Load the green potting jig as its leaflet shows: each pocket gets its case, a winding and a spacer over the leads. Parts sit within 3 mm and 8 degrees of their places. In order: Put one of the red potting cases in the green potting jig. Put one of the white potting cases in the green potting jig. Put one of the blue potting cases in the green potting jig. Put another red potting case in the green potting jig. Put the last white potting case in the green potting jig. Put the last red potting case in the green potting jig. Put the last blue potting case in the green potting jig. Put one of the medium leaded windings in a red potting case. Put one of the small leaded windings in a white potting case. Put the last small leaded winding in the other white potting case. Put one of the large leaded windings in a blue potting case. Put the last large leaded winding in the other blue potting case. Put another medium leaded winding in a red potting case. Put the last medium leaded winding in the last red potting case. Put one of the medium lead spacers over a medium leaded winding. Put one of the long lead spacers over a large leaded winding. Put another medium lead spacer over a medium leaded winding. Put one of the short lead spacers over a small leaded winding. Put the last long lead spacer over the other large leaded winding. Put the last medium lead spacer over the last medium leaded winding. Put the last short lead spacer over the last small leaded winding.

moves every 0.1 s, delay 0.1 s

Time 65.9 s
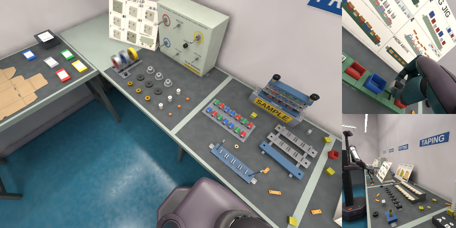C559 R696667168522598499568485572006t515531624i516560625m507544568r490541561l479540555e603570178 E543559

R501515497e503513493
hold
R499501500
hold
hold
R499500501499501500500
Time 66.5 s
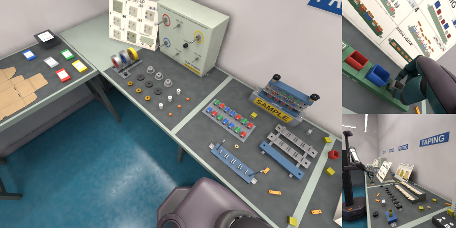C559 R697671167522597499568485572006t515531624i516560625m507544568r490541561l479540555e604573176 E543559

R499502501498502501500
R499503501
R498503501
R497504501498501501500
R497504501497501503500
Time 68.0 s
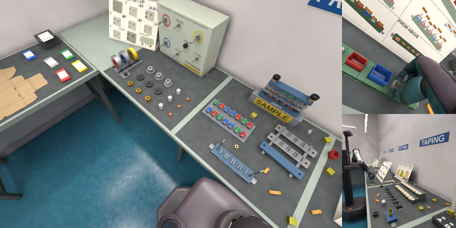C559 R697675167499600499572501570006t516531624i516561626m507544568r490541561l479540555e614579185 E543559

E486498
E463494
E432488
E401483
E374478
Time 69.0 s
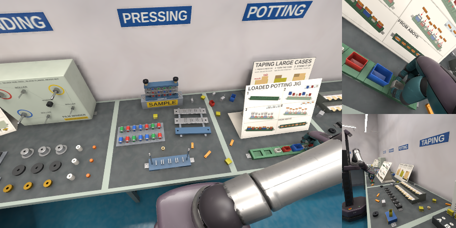C549 R654678371501600499474501596006t516531624i516561626m507544568r490541561l479540555e598582307 E482549

E383480
E412485
E446491
hold
hold
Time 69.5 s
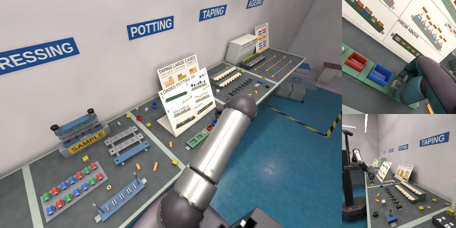C544 R576680424501600499434501575006t516531624i516561626m507544568r490541561l479540555e554584342 E455544

hold
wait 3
Rt500504499i500496499
Rt500502500i500499500
Rt500499500i500501500
Rt500497500i500503500
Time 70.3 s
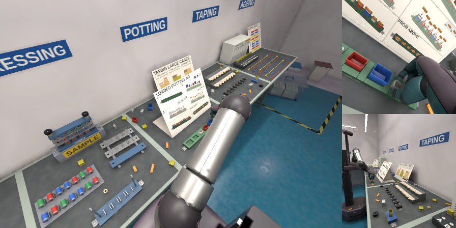C544 R573680425501600499433501574007t515531624i515561626m507544568r490541561l479540555e553584343 E455544

Rt500497500i500503500
hold
Ri500502500m500500502r500500502l500500502
Rm500499503
R500499499t500498500i500503500m500499503r500499503
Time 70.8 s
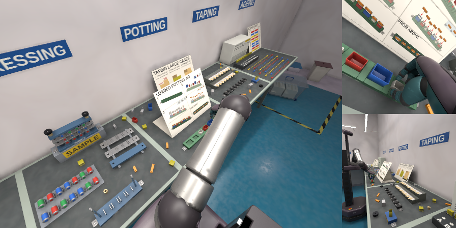C544 R573680425501600499433501574011t515528624i516565626m507543570r490541563l478540557e553584343 E455544

R499490499t500497500i500504500m500500502r500500502l500500502
R498479498m500500502r500500502
R489465492500504500500i499502500m499500502r500500502
R478458484500508500500m499500502l501499501
R461463474500516500500e473438471
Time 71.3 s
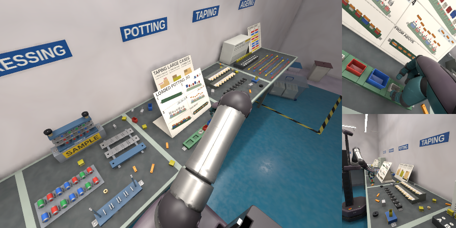C544 R570670422501600499436501577016t515525624i515569626m506543574r490540566l478540559e549574339 E455544

R448477465500523500500t500497500i500502500
R440490459500527501500i500503500
R438497456500527500500
R437499456500527500500e468460464
R438500456500527500500
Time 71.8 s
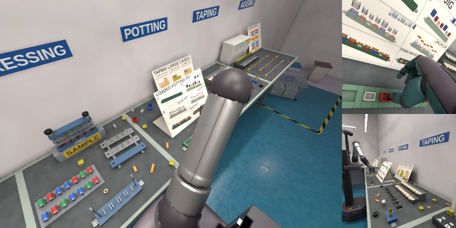C544 R545664406501600500470500595020t515522624i515572626m506543574r490540566l479539559e533549324 E455544

R446500461500523500500
R457501467500519500500
R465501473499515500500
R466502474499515500500
R456501470499519500500e509497486
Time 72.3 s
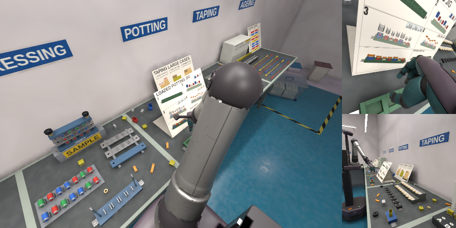C544 R524664392501600499501501600020t515522624i515572626m506543574r490540566l479539559e533542312 E455544

R445500466500524500500e491494494
R435499467501528500500e473494507
R431499474501529500500e469499520
R429500487500525500500e470507534
R429500501499520500500e471516543
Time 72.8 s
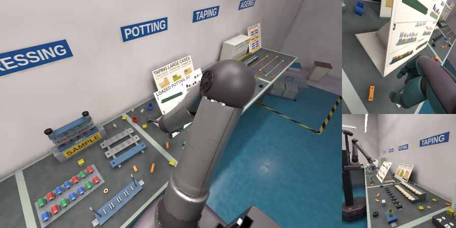C544 R497664380500600501540499592020t515522624i515572626m506543574r490540566l479539559e525541316 E455544

R431501519499512500500e473523548
R435500533e475527547
R441500545e476530545
R446500551e476532542
R449500554e474534539
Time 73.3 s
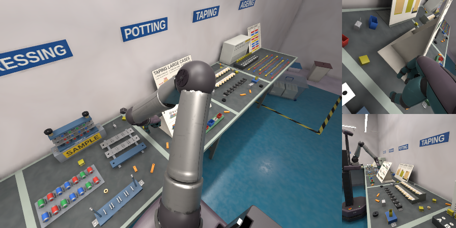C544 R468664395500600499550500587020t515522624i515572626m506543574r490540566l479539559e514553336 E455544

R451500555e472536536
R451500555e469538533
R452502554e466541530
R457511548e465543527
R465521540e467542523
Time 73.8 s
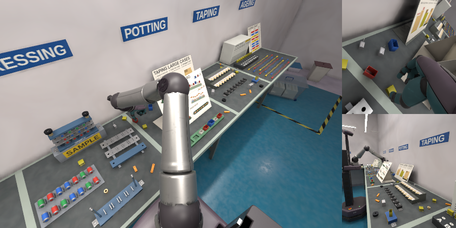C544 R446665420500600499550501587020t515522624i515572626m506543574r490540566l479539559e500571351 E455544

R478526526e475535517
R489524514
R497515505
R500507501
hold
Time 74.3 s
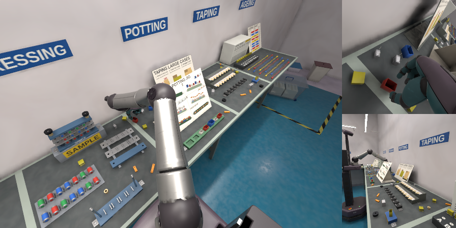C544 R440674427500600499549501587020t515522624i515572626m506543574r490540566l479539559e493581356 E455544

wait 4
R501498499
hold
hold
R501499499
hold
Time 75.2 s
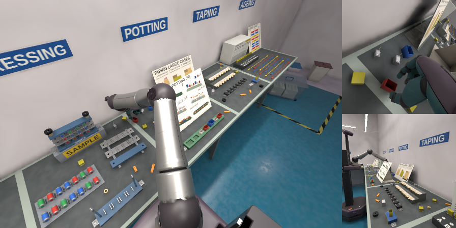C544 R440674427500600500549500587020t515522624i515572626m506543574r490540566l479539559e493581356 E455544

hold
R500506501
R499514502t500506500i500494500
R499519502
R499518500t500506500i500493500
R500511500t500505500i500493500
Rt500504500i500493500
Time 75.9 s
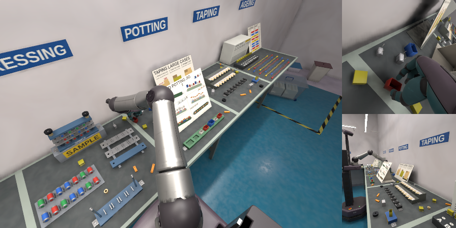C544 R440681428500600500549500587011t515529624i515565626m506543574r490540566l479539559e491585357 E455544

Rt500500499i500497499
Rt501504499i501494498m500500499r500500499l500500499
Ri501495498m500500497r500500497l500500498
Rt500506499l500500497
Rt500505499m500500497r500500497
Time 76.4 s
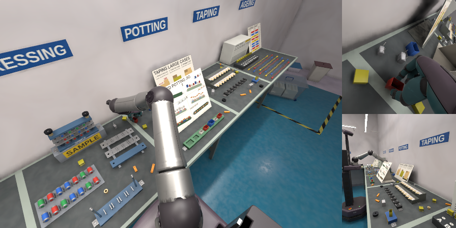C544 R440682428500600500549500587009t515529625i516562625m506543572r490540564l479539558e491585357 E455544

R500497499
R501487499m500500497r500501498l500501499
R501474498e506488496
R505457494e512477492
R511447489500498500500e519466486
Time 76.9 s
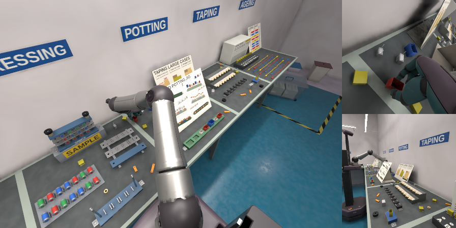C544 R440676427500600500549500587009t515529625i516562625m506543569r490541561l478540556e493581356 E455544

R524451475501488498500e534453477
R537464461501478497500e548447469
R548480450501471496500e554447462
R552491445501470496500e552452456
R554498443502471496500e546457452
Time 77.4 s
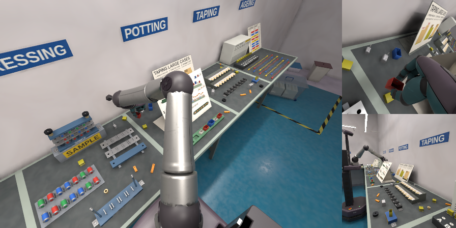C544 R454659413503600502525497597009t515529625i516562625m506543568r490541561l478540555e512558341 E455544

R554500443502473497500e541462448
R556501445502474497500e536465445
R559501449502473497500e534471443
R560501459502472498500e538480447
R560501469503470498500e544491452
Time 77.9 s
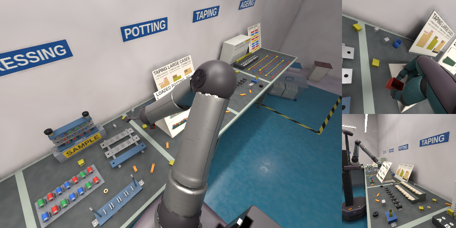C544 R479659390507599509481492598009t515529625i516562625m506543568r490541561l478540555e530543317 E455544

R563501485503469498500e557505460
R568501501503467498500
R573501513503470499500e558522475
R577500517503476499500e537517484
R575502515503485500500e517508493
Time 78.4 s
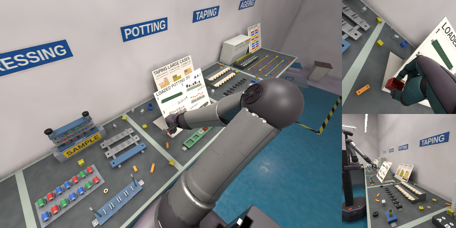C544 R508660387504599516438490578009t515529625i516562625m506543568r490541561l478540555e553549303 E455544

R573505509e504503501
R561516504e502506510
R545528502e507513519
R527535501500500500500e510517522
R513533500e510517521
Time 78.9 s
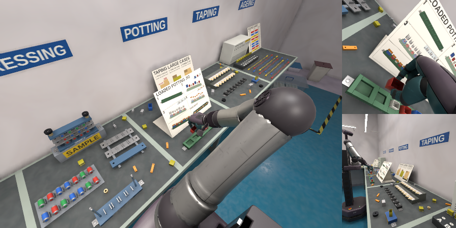C544 R536666391501598518431488571009t515529625i516562625m506543568r490541561l478540555e556553308 E455544

R505523499e506512514
R501511499
hold
Rt501506499l501500499
hold
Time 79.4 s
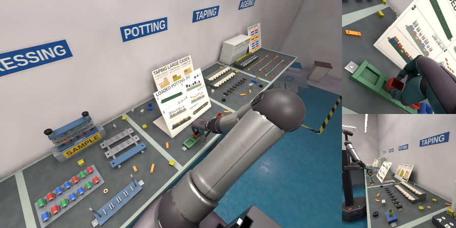C544 R538674390502598518431488571009t515529625i516562625m506543568r490541561l478540555e558556311 E455544

hold
hold
hold
R498500500
hold
hold
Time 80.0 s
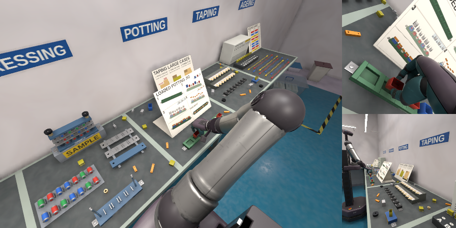C544 R538674391502598518431488571009t515529625i516562625m506543568r490541561l479540555e558556311 E455544

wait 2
R500501499500500499500
R500503498e495499505
R499504498499500499500e494498506
R499504498e494498506
R499504498498500498500e493498506
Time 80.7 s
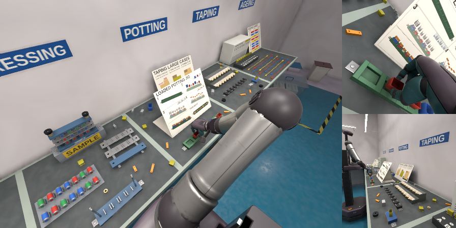C544 R538675390503598518431489572009t515529625i516562625m506543568r490541561l479540555e556556313 E455544

R498504497496500497500
R498504499493500498500
R499504503490500500500
R501505505488501501500
R501505505487501502500
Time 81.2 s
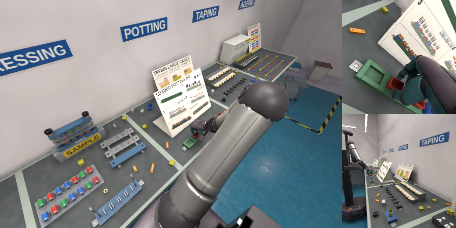C544 R538678390504600508431497572009t515529625i516563625m506543568r490541561l479540555e548554320 E455544

R500503502491501501500
hold
R499500499499500500500
hold
hold
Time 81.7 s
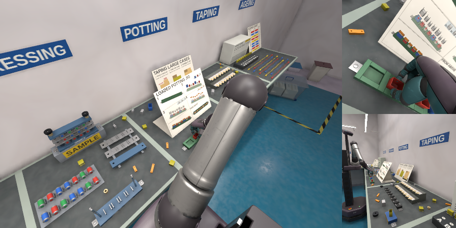C544 R538679391503600498432503573009t515529625i516563625m506543568r490541561l479540555e544555325 E455544

Rt500504499i500497499
R500499499t500501500i500499500
Rt500499500i500501500
Rt500497500i500503500
Rt500496500i500504500
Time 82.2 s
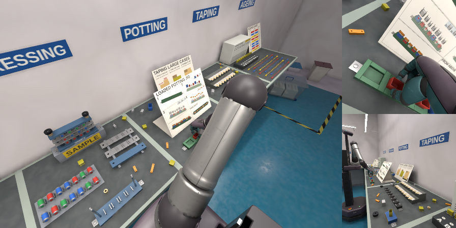C544 R538679391503600498431503573011t515528625i516564626m506543568r490541561l479540555e544555325 E455544

Ri500503500
Rt500499500m500500502r500500502l500500502
Rm500499503l500499503
R499498499t500498500i499504500m500499503r500500503l500499504
R499488499m500500502
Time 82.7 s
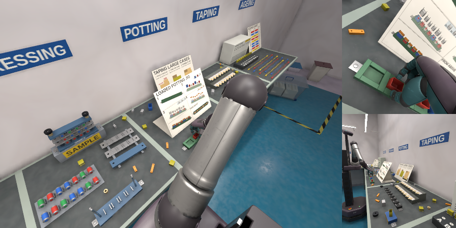C544 R538679391503600498431503573016t515525625i516568626m506542571r490541563l479539558e544555324 E455544

R498476499m500500502r500500502
R491463497500503501500r500500502e480477482
R479457493499508502500m500501502e473471475
R460467486498516503500e469471473
R442483482498523504500t500496500i500503500e468474476
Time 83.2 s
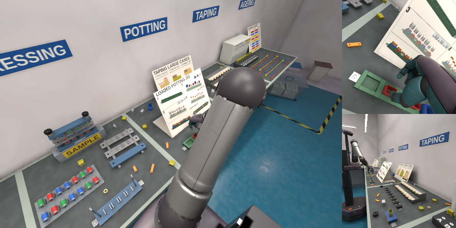C544 R531665389501600497438503579019t515523625i515571626m506543574r490541566l478539559e535545316 E455544

R432495478498528505500e472480478
R432499478498528505500e481485481
R448500481498522504500t500498500e491492486
R466501488499515503500e503498492
R478501493499510502500e509501496
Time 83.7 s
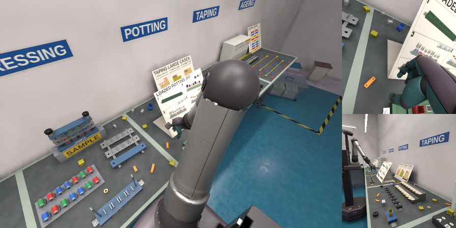C544 R505663381493600496471502596025t515519625i515574626m506543574r490541566l479539559e528539309 E455544

R481501494498508502500e491498501
R481500495499508502500e469493503
R480499497500508501500e457492503
R481499498501509501500e459494501
R480499499500510502500e461496500
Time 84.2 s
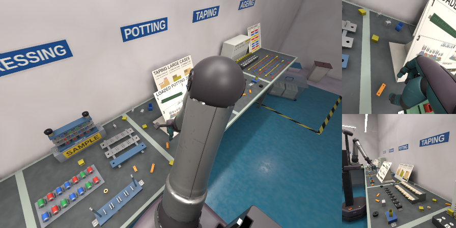C544 R496664379490599496483503599025t515519625i515574626m506543574r490541566l479539559e517537310 E455544

R478499501500512503500e457497500
R474499504500514503500e452499500
R471499506501515503500e450501499
R470499506501515502500
R470499509501516503500
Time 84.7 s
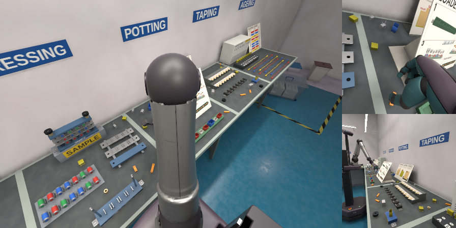C544 R485664381485599499504502600025t515519625i515574626m506543574r490541566l479539559e496537310 E455544

R468499516501519503500
R465500523501521504500
R462499531502523504500
R461499542502526504500
R460499553503528505500
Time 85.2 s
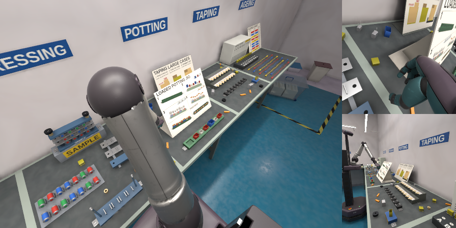C544 R469664393480598506537502593025t515519625i515574626m506543574r490541566l479539559e468545308 E455544

R461499560504527505500
R464499563504527504500e442555514
R470499566504527504500e452560520
R477500569505529504500e461566528
R488500571506532504500e472571537
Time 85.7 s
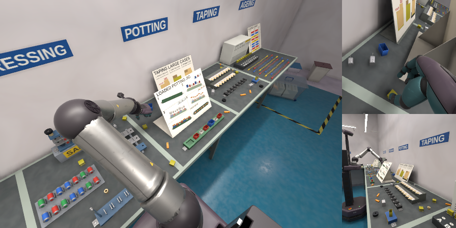C544 R454663423479596521573501568025t515519625i515574626m506543574r490541566l479539559e443570315 E455544

R499500571506534503500
R514500569506535503500
R524503563506532502500
R527510554506527502500
R522519541505520501500
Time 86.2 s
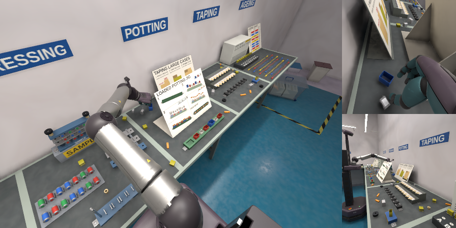C544 R460665453491592537597500524025t515519625i515574626m506543574r490541566l479539559e446599338 E455544

R513524523
R506522509
R501513501
hold
R500500499500500500500
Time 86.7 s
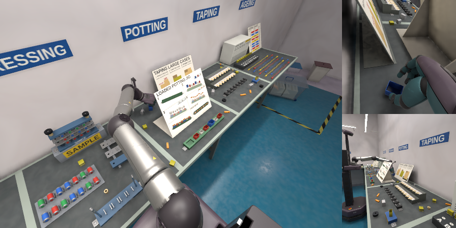C544 R464673460494591540599500514025t515519625i515574626m506543574r490541566l478539559e453610346 E455544

hold
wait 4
R501499499
R502499499
hold
hold
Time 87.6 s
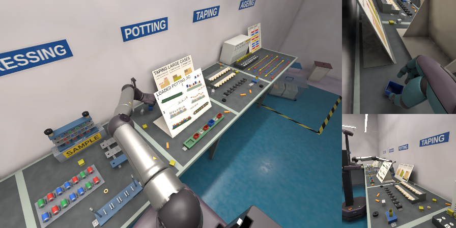C544 R464673460494592540599500514025t515519625i515574626m506543574r490541566l479539559e453610346 E455544

hold
R500506499
R499514498500501500500t500506500i500494500
R500519498
R500517499t500506500i500493500
R500510499t500505500i500493500
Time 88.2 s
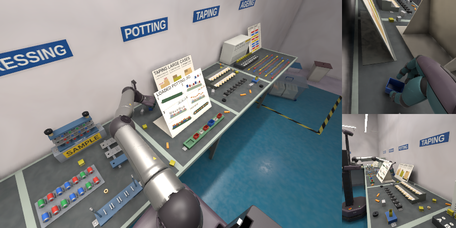C544 R463679459495592540599500513017t515525625i515568626m506543574r490541566l478539559e453613347 E455544

Rt500505500i500493500
Rt500501499i500497499
Rt500505498i500494498m500500499r500500499l500500499
Rm500500497r500500497l500500498
Rt501507499i501495499l501500497
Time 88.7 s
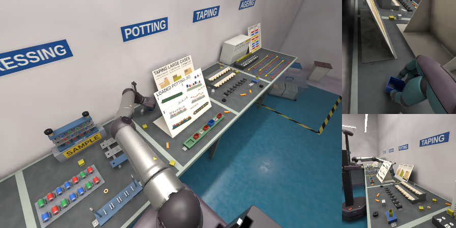C544 R463680459495592540599500513014t515526624i515565626m506544573r490541565l478539558e453614347 E455544

Rt500506499m500500497r500500497
R501497499
R501487499m500500497r500501498l500501499
R500474499
R496457495
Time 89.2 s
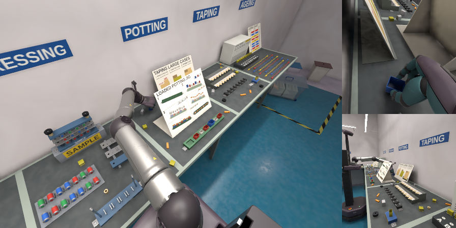C544 R463676459495592540599500513014t515526624i515565626m506544569r490541561l479540555e453612347 E455544

R490446489500498500500
R478451477500489500500
R467464465500479499500
R464480453500469498500
R469491446500464497500
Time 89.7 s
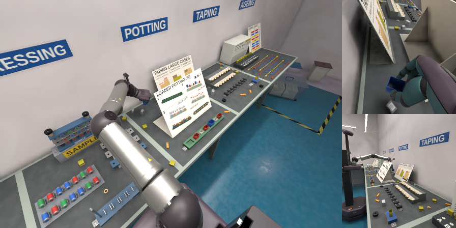C544 R452658449487592538594499535014t515526624i515565626m506544568r490541561l479540555e442592331 E455544

R484497438499463497500
R502500432499464497500
R519500428500467498500
R530501428500470498500
R537502431500471498500
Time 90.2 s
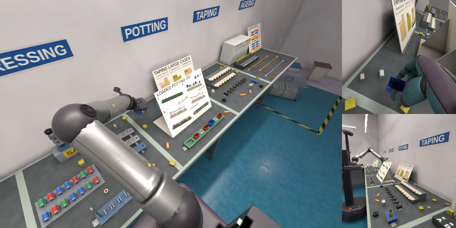C544 R452657419473592526562496579014t515526624i515565626m506544568r490541561l479540555e448561310 E455544

R541502434500470498500
R543500437500470498500
R543498440501471499500e590459500
R542498447501472499500e579472497
R542499456501473499500e565483498
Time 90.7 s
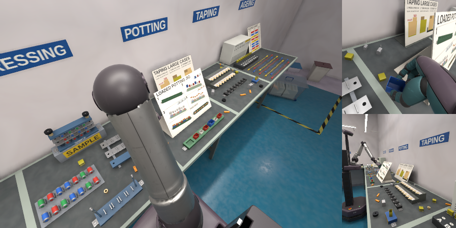C544 R470658391467593514521493598014t515526624i515565626m506544568r490541561l479540555e484539308 E455544

R542500464500474499500e553489499
R546500471500474500500t501505499e544495503
R551501478500474500500
R556501484500473499500
R564502494500471499500
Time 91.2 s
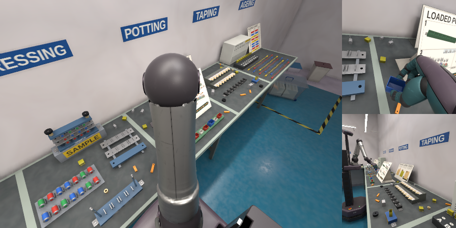C544 R490657378465594502479490597014t515526624i515565626m506544568r490541561l479540555e503536310 E455544

R573502503500469499500
R578505510500467499500
R578510512501467499500
R565521510500474500500
R548533507500483500500
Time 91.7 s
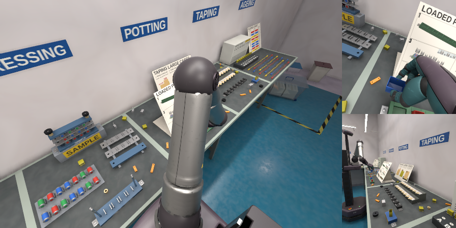C544 R521660380469594487436489576014t515526624i515565626m506544568r490541561l479540555e517548329 E455544

R528536504500491500500
R514532502
R505521500
hold
hold
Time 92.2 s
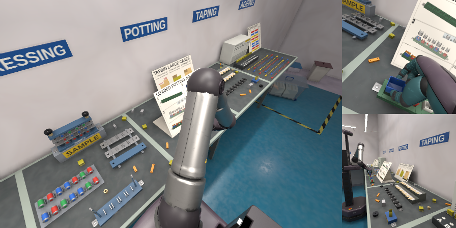C544 R528673381470594484430489570014t515526624i515565626m506544568r490541561l479540555e524558339 E455544

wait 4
R499500499
hold
hold
R499499499
hold
hold
R500500499501501499500
R500501499501502498500
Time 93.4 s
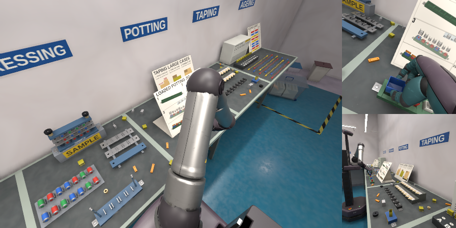C544 R528673381470594485430489571014t515526624i515565626m506544568r490541561l479540555e524558339 E455544

R500503498501502498500
R499503498
R499504497499500498500
R498504497497500498500
R499507500491500499500
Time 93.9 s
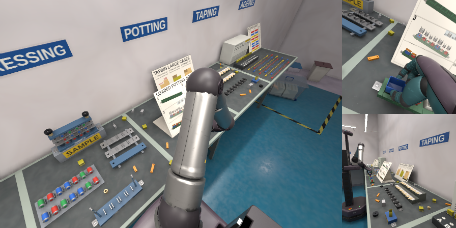C544 R528675381473595484431492572014t515526624i515565626m506544568r490541561l479540555e523558339 E455544

R501509504486501501500
R501508505488501501500
hold
hold
hold
